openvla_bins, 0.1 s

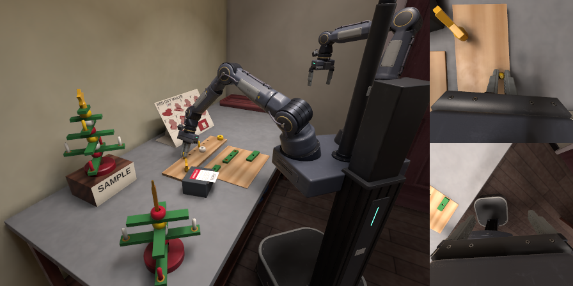R 574 -331 1253, 1 89 45, 96 -14 24, 110. L -167 61 1236, -24 97 11, -81 -26 53, 11. Base. Camera 656, -1 -89 -45

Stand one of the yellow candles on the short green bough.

128 128 128 128 128 128 255 128 122 125 128 128 128 0 128 128 128
